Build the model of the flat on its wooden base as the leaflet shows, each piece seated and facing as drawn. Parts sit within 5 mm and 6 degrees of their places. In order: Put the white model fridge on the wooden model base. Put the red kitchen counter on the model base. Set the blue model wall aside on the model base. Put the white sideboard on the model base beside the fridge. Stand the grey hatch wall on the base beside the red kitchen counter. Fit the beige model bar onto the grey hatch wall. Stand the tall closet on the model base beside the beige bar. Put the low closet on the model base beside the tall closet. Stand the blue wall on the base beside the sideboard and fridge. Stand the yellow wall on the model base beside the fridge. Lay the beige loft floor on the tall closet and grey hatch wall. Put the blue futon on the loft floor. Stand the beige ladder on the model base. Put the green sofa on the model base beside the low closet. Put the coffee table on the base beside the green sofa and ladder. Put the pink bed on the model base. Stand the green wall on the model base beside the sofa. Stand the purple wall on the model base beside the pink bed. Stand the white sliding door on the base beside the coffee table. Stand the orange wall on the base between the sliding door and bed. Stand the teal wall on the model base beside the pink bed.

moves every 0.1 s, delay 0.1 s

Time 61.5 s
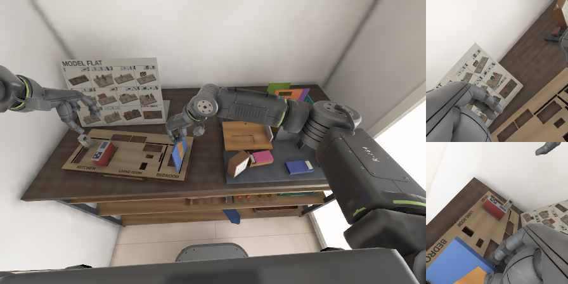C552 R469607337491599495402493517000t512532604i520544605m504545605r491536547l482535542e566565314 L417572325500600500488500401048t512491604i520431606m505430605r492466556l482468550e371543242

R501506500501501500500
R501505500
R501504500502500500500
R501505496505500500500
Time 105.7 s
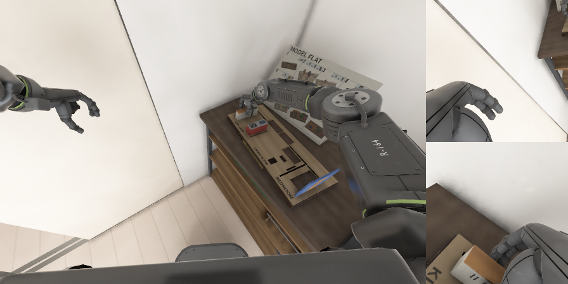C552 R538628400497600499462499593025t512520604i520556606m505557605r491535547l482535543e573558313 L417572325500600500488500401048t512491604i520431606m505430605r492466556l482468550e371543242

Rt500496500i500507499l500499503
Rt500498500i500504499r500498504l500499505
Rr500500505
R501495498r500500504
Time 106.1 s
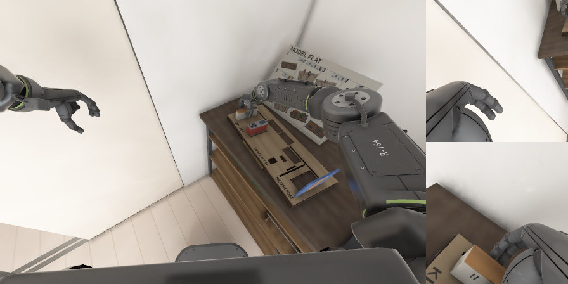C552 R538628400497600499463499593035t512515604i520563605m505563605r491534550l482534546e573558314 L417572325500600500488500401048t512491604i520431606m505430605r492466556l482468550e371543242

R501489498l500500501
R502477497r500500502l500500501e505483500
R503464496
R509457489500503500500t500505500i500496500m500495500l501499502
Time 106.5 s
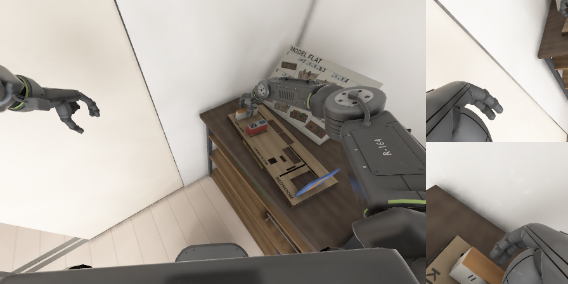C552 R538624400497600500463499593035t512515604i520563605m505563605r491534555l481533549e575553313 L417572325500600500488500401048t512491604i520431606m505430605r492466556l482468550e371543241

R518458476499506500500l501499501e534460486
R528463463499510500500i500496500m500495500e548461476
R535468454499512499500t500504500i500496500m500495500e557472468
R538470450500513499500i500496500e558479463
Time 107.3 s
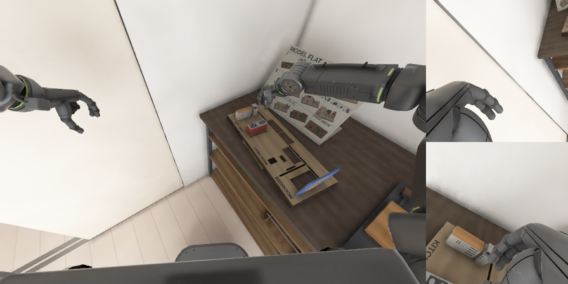C552 R554604380499600500481499598020t513523604i520556605m505555605r491534555l482533550e601537298 L417572325500600500488500401048t512491604i520431606m505430605r492466556l482468550e371543242

R530479460499510499500t501509498i499496499m500496499r500500498l500501498e532500464
R522485471499508499500t500501500i500499500m500500499r499500500l500501500e523506474
R513491482t500498500m500502500r500500501l500500501e514506484
Rt499495501l500500501e506503493
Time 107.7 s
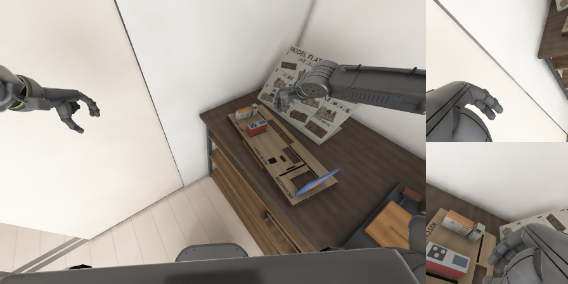C552 R564597368500600501492499600011t513529603i519553605m505551604r492534554l482533549e612536286 L417572325500600500488500401048t512491604i520431606m505430605r492466556l482468550e371543242

hold
hold
hold
hold
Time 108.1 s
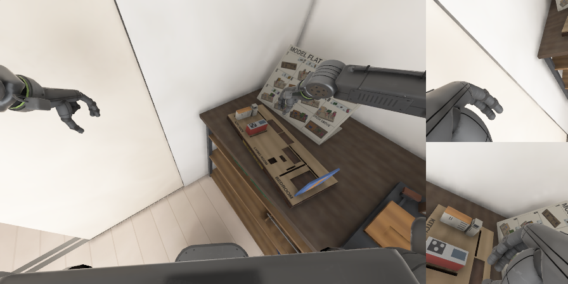C552 R565597366500600500494500600018t512524604i520554605m505554605r492534555l482533550e614537284 L417572325500600499488500401048t512491604i520431606m505430605r492466556l482468550e371543242

B500500498
B500499492
B499498482
B499498472
B498497462
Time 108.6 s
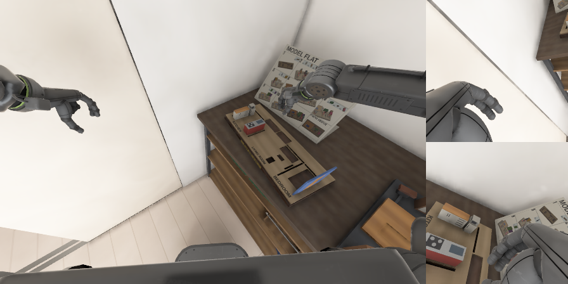C552 R565597366500600500494500600018t512524604i520554605m505554605r492534555l482533550e614537284 L417572325500600500488500401048t512491604i520431606m505430605r492466556l482468550e371543242

B498496454
B497496446
B497496438
B497495431
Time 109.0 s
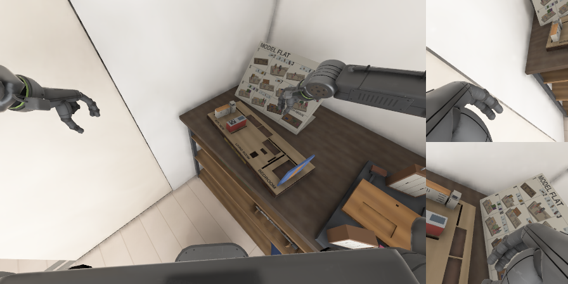C552 R565597366500600500494500600018t512524604i520554605m505554605r492534555l482533550e614537284 L417572325500600500488500401048t512491604i520431606m505430605r492466556l482468550e371543242

B497494426
B496494423
B496494420
B496494417
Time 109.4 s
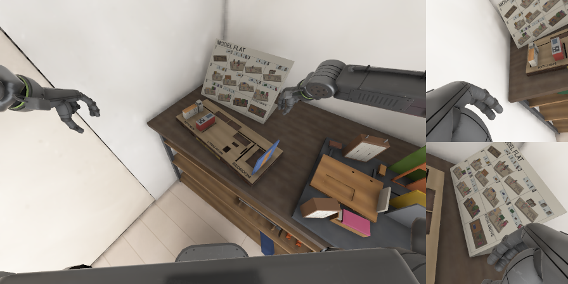C552 R565597365500600500494500600018t512524604i520554605m505554605r492534555l482533550e614537284 L417572325500600499488499401048t512491604i520431606m505430605r492466556l482468550e371543242

B496493416
B496493417
B496494419
B496494422
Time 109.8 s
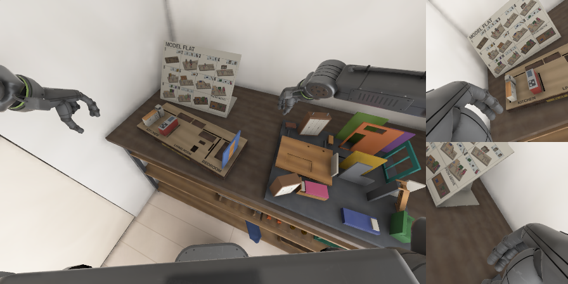C552 R565597366500600500494500600018t512524604i520554605m505554605r492534555l482533550e614537284 L417572325500600499488499401048t512491604i520431606m505430605r492466556l482468550e371543242

B496494427
B497495432
R500499499 B497496438
B497496444
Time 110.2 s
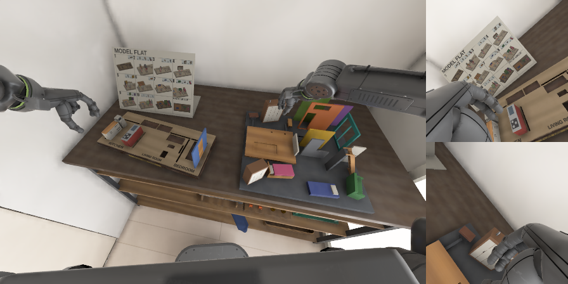C552 R565597366500600500494500600018t512524604i520554605m505554605r492534555l482533550e613537284 L417572325500600499488499401048t512491604i520431606m505430605r492466556l482468550e370543242

B498496453
B499497462
B499498471
B499498480
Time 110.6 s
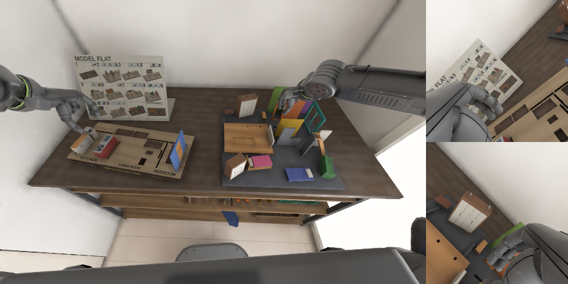C552 R565597366500600500494500600018t512524604i520554605m505554605r492534555l482533550e613537285 L417572325500600500488499401048t512491604i520431606m505430605r492466556l482468550e370543242

B499499490
hold
hold
hold
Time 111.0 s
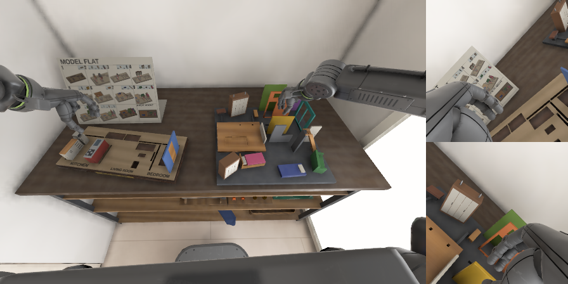C552 R565597366500600500494500600018t512524604i520554605m505554605r492534555l482533550e613537284 L417572325500600499488499401048t512491604i520431606m505430605r492466556l482468550e370543242

hold
hold
hold
R507510495500501500500
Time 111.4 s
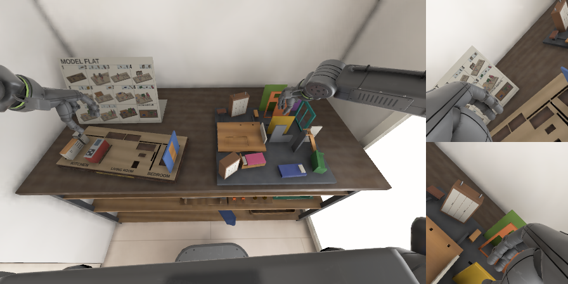C552 R565597366500600500494500600018t512524604i520554605m505554605r492534555l482533550e613537284 L417572325500600500488500401048t512491604i520431606m505430605r492466556l482468550e371543242

R513521491500502500500
R517528489500503500500
R516527490500503500500
R512520492
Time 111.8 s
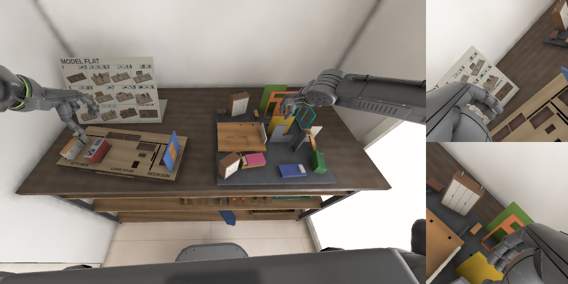C552 R569602364500600499496501600018t512524604i520554605m505554605r492534555l482533550e615539283 L417572325500600500488500401048t512491604i520431606m505430605r492466556l482468550e371543242

hold
hold
hold
hold
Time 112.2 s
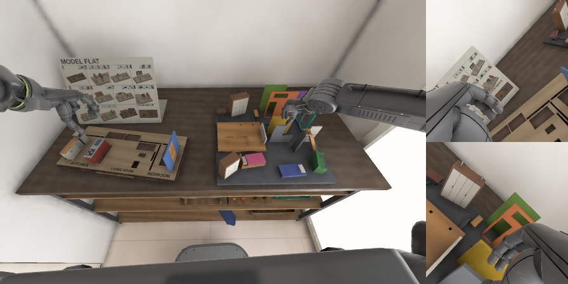C552 R571606362500600499498501600018t512524604i520554605m505554605r492534555l482533550e616541281 L417572325500600500488500401048t512491604i520431606m505430605r492466556l482468550e371543242

hold
R500509499
R500519500500500501500
R500526500
R501527499
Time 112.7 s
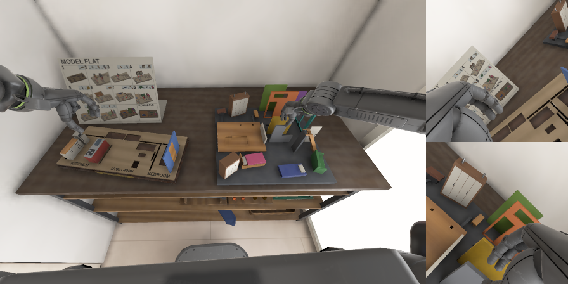C552 R571610362500600499498501600018t512524604i520554605m505554605r492534555l482533550e616542282 L417572325500600500488500401048t512491604i520431606m505430605r492466556l482468550e371543242

R501520499
hold
hold
Rt500502500i500498500m500498500
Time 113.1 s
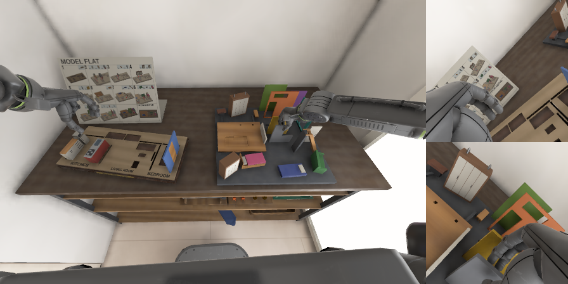C552 R571616362499600499498501600018t512524604i520554605m505554605r492534555l482533550e616545283 L417572325500600500488500401048t512491604i520431606m505430605r492466556l482468550e371543242

Rt500504500i500496500m500496500
Rm500496500
Rt500504500i500496500m500496500
Rt500504500i500496500m500496500
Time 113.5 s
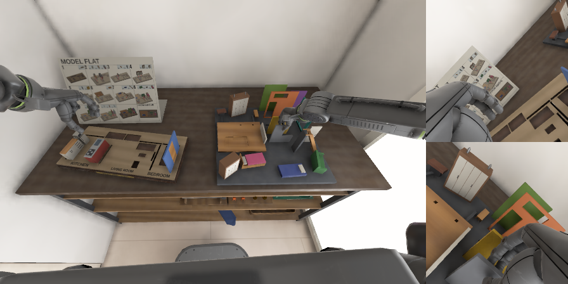C552 R571616362499600499498501600010t512527604i520550605m505551605r492534555l482533550e616545283 L417572325500600500488500401048t512491604i520431606m505430605r492466556l482468550e371543242

Ri500496500m500496500
Rt500504500i500495500m500495500
Rt500502500i500495500m500495500
Rt501505499i499498499m500498499
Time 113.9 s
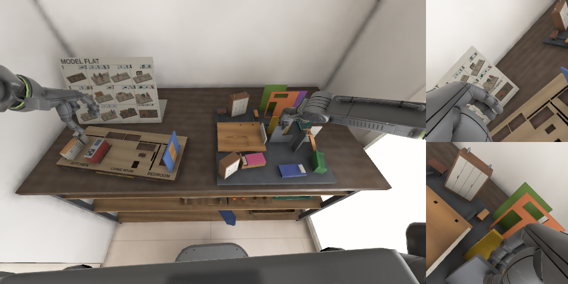C552 R571616362499600499498501600004t512530605i520546606m505546605r492534555l482533550e616545283 L417572325500600500488500401048t512491604i520431606m505430605r492466556l482468550e371543242

R500500499t502518493i498493497m499494496r500500498l500500499
Rt504530485i497488494m499489493l501500498
Rt504531482i497485492m499486491r500500497
Rt504531483i496484492m498485491l501500498
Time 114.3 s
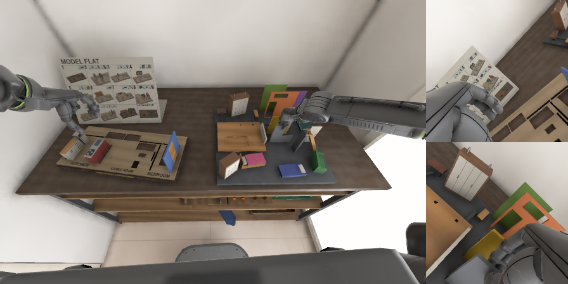C552 R571616362499600499498501600000t513532604i520545605m506545605r492534554l482533548e615545283 L417572325500600500488500401048t512491604i520431606m505430605r492466556l482468550e371543242

Rr500500498l500500498
Rr500500498l500500498
Rr500500498l500500498
hold
Rr500500498l500501498
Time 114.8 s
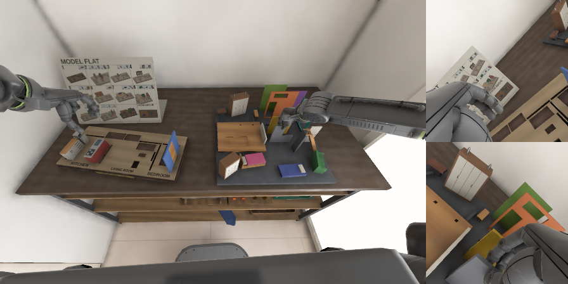C552 R571616362499600499498501600000t513532604i523544605m506545604r492533550l482533545e615545283 L417572325500600500488500401048t512491604i520431606m505430605r492466556l482468550e371543242

hold
R500498499
R500490499t504531483r500501499l500501499e500493499
R500479499
R498463500500499500500
R494449501500498500500i493484492m498486492r500501499
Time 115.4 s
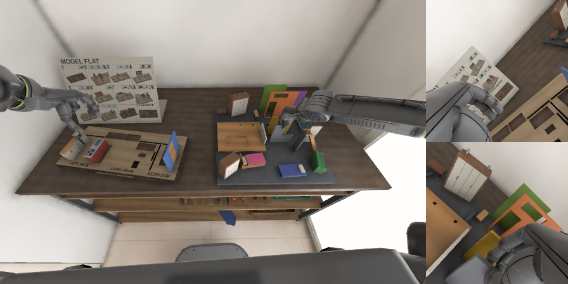C552 R571614362499600499498501600000t513532604i523544605m506545604r492534548l482535543e616543283 L417572325500600499488499401048t512491604i520431606m505430605r492466556l482468550e371543242

R486439503500496500500
R477435506500495499500e492474505
R467436509501493499500e485472513
R459440512501491499500t506531482m498485491r499501499e479471519
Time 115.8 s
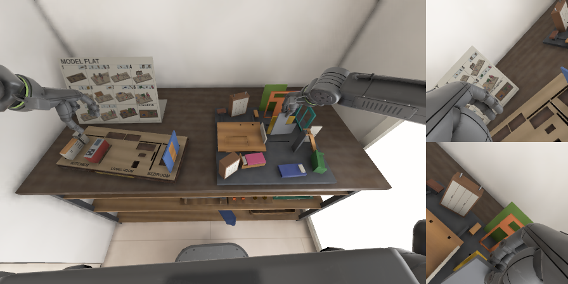C552 R567595364500600500494500600000t512532604i520544605m506545605r492535548l482535543e614536283 L417572325500600500488500401048t512491604i520431606m505430605r492466556l482468550e371543242

R450451515502488499500e472475526
R442465517502486499500e466478531
R435483519502485498500
R431497521502484498500
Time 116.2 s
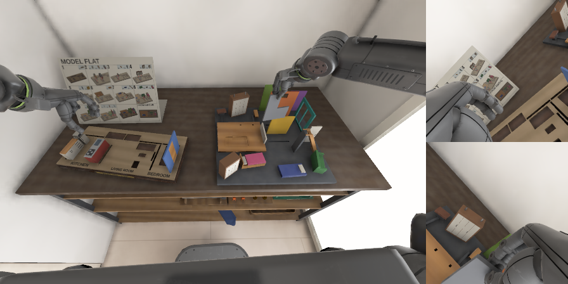C552 R554581368501600501484499599000t512533604i520545605m506545605r491536547l482535543e608530289 L417572325500600500488500401048t512491604i520431606m505430605r492466556l482468550e371543242

R429507521503484499500
R429512521503484499500
R429515521503484499500e447507536
R429516521503484499500e444510534
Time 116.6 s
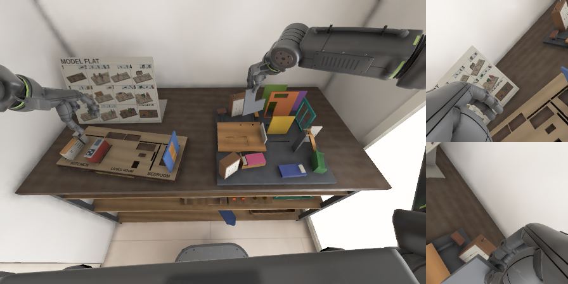C552 R533581375503600503467498594000t512533604i520545605m506545605r491536547l482535543e594528300 L417572325500600499488500401048t512491604i520431606m505430605r492466556l482468550e371543242

R429517521503484499500e442514531
R430518522503484499500e440517527
R431519521503484499500
R434519520504485499500
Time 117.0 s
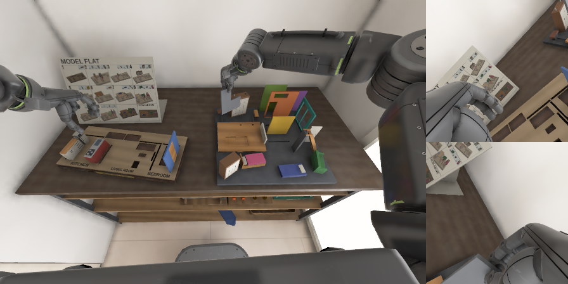C552 R511586382504600505452497587000t512533604i520545605m506545605r491536547l482535543e577531310 L417572325500600500488500401048t512491604i520431606m505430605r492466556l482468550e371543242

R442516517503487499500
R453513514503489500500
R470509509
Rt507530483m498484491
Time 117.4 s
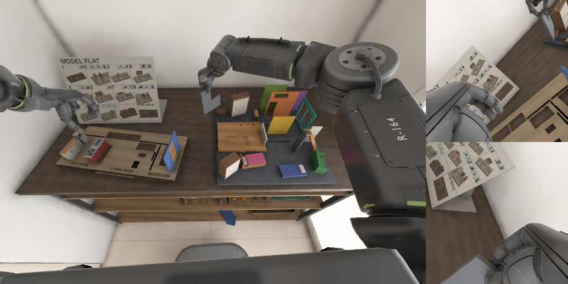C552 R492591388504600508439496579000t512533604i520545605m506545605r491536547l482535543e559538315 L417572325500600500488500401048t512491604i520431606m505430605r492466556l482468550e371543242

hold
hold
hold
hold
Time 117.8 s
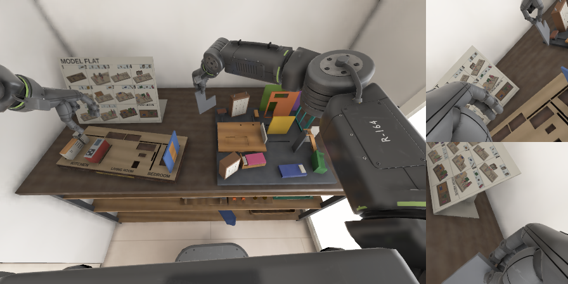C552 R488593390504600509437495577000t513532604i520545605m504545605r491536547l482535543e555541316 L417572325500600500488500401048t512491604i520431606m505430605r492466556l482468550e371543242

hold
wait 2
R502499499
Rt504531483m500486491
hold
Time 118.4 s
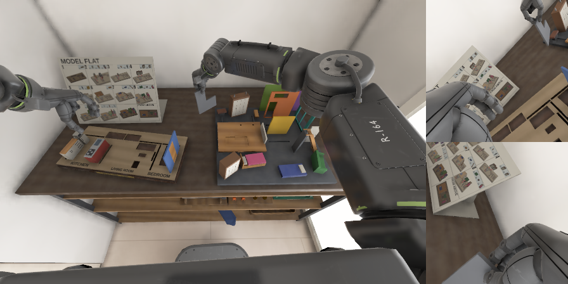C552 R488593390504599510437495577000t514532604i520545605m504544605r491536547l482535543e555541316 L417572325500600500488500401048t512491604i520431606m505430605r492466556l482468550e371543242

hold
B500500503
B499499511
B499497522
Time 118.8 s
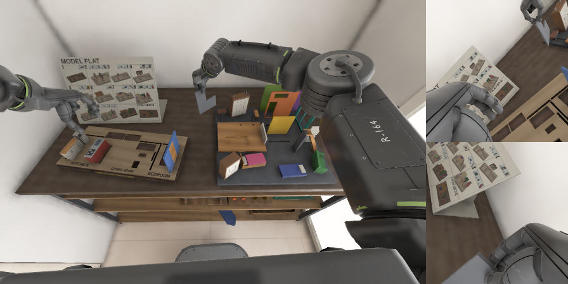C552 R488593390504599510437495577000t513533604i520545605m505545605r491536547l482535543e555541316 L417572325500600500488500401048t512491604i520431606m505430605r492466556l482468550e371543242

R501498498 B498496534
B498495546
B497494556
B497493564
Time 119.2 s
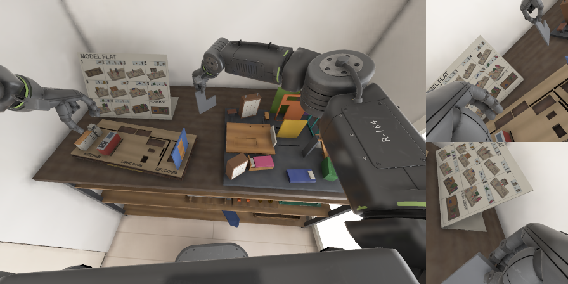C552 R488593390503599510437495577000t513533604i520545605m505545605r491536547l482535543e555541316 L417572325500600499488499401048t512491604i520431606m505430605r492466556l482468550e371543241

B497492570
B497492575
B496492579
B496491580
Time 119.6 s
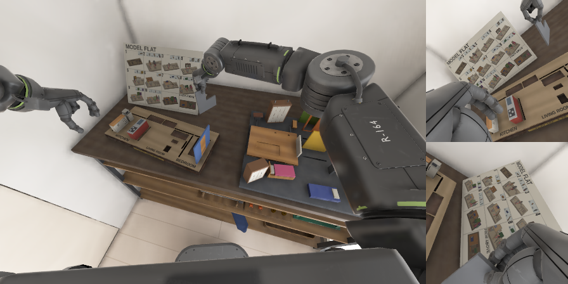C552 R488593390504599510437495577000t513533604i520545605m505545605r491536547l482535543e555541316 L417572325500600500488500401048t512491604i520431606m505430605r492466556l482468550e371543242

B496491579
B497492576
B497492571
B497493565
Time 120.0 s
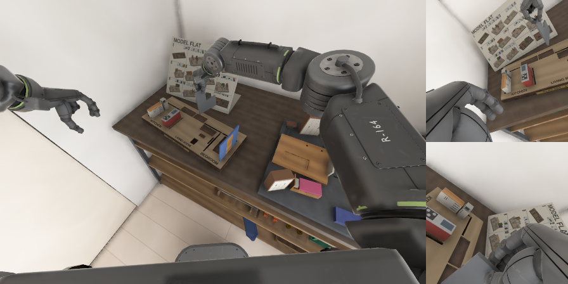C552 R488593390504599510437495577000t513533604i520545605m505545605r491536547l482535543e555541316 L417572325500600500488500401048t512491604i520431606m505430605r492466556l482468550e371543242

B497494556
B498495547
B498496536
Rt504530483 B498497524
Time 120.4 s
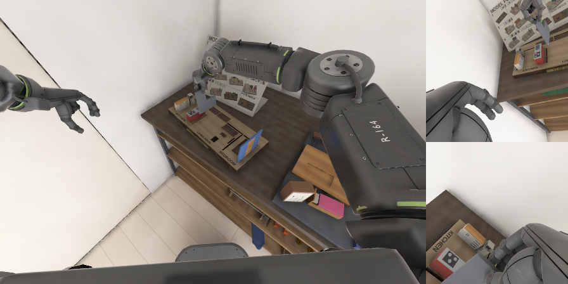C552 R488593390504599510437495577000t513533604i520545605m505545605r491536547l482535543e555541316 L417572325500600500488500401048t512491604i520431606m505430605r492466556l482468550e371543242

B499499512
hold
hold
hold
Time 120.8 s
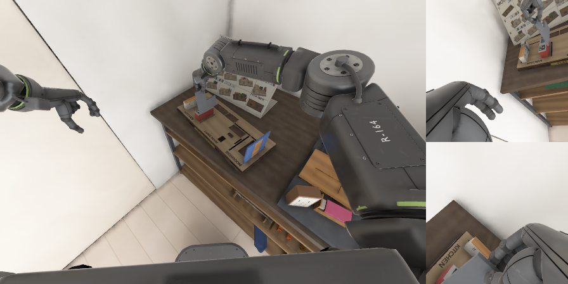C552 R488593390504599510437495577000t513533604i520545605m505545605r491536547l482535543e555541316 L417572325500600500488500401048t512491604i520431606m505430605r492466556l482468550e371543242

hold
hold
R503503499500496501500
R504509501500493502500
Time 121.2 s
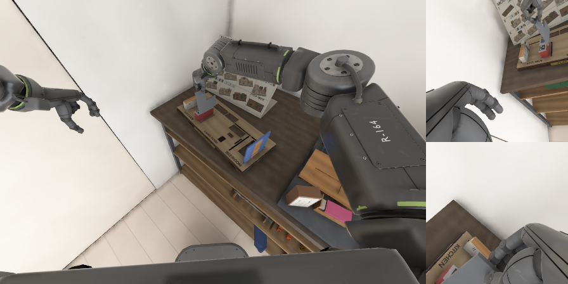C552 R488593390504599510437495577000t513533604i520545605m505545605r491536547l482535543e555541316 L417572325500600500488500401048t512491604i520431606m505430605r492466556l482468550e371543242

R504520501500493502500
R504528500
R503532499
R502531499
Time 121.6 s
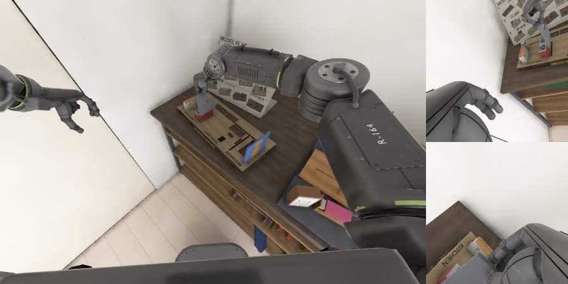C552 R488598390501600510432494573000t513533604i520545605m505545605r491536547l482535543e556545316 L417572325500600500488500401048t512491604i520431606m505430605r492466556l482468550e371543242

R501522498
Rt503530484i496482491
R501505499
hold
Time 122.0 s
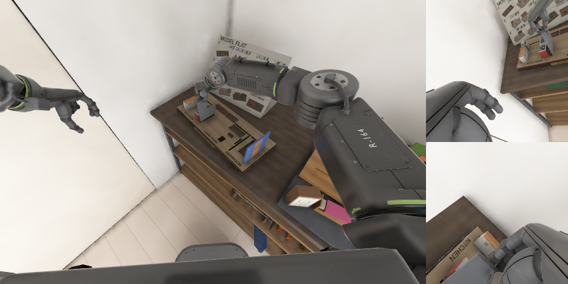C552 R489606390501600510432494573000t513533604i520545605m505545605r491536547l482535543e556550317 L417572325500600500488500401048t512491604i520431606m505430605r492466556l482468550e371543242

hold
hold
R499501501
R497502503
R496502503
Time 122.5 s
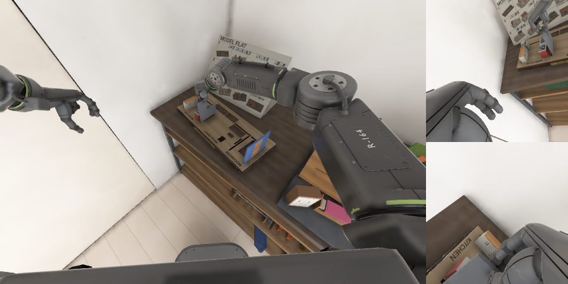C552 R488606391501600510432494573000t512532604i518545605m505545605r491536547l482535543e555550317 L417572325500600500488500401048t512491604i520431606m505430605r492466556l482468550e371543242

hold
hold
hold
hold
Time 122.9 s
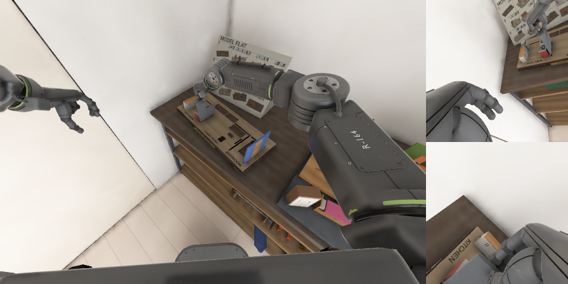C552 R487607392501600510432494573000t512532604i518545605m505545605r491536547l482535543e553551317 L417572325500600500488500401048t512491604i520431606m505430605r492466556l482468550e371543242

R501500498500501501500
R501501499
R501502499
R501504499500501500500
R501505498
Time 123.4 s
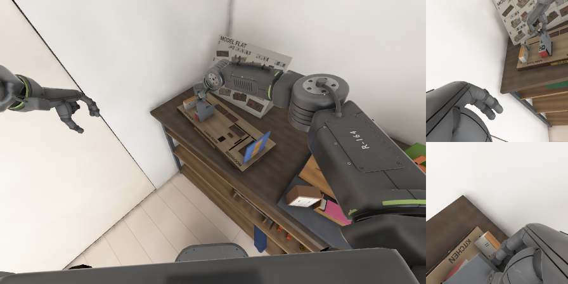C552 R487608392501600509432493573000t512532604i518545605m505545605r491536547l482535543e553552317 L417572325500600500488500401048t512491604i520431606m505430605r492466556l482468550e371543242

R501506498
R501504498500500501500
R501503499499500502500
R505503501497500505500
